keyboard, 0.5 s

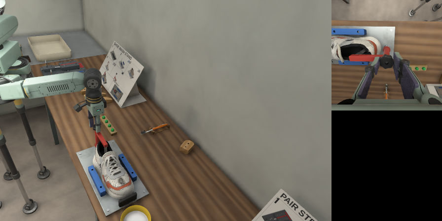R -228 735 783, 0 100 -1, -57 0 82, 34. Base. Camera 916, 8 61 79, 99 -13 0

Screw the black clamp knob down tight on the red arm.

> z13
